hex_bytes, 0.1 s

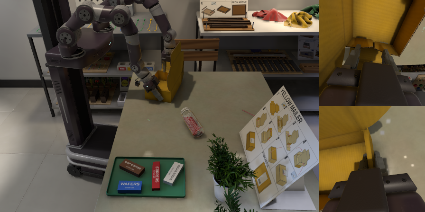R -14 851 1329, 56 81 -17, -31 2 -95, 20. L 45 799 1551, 1 100 0, -95 1 30, 60. Base. Camera 1628, -2 57 82, 100 3 0

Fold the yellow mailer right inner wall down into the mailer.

8208097D98077F7804C128008008008008008005BE800800800
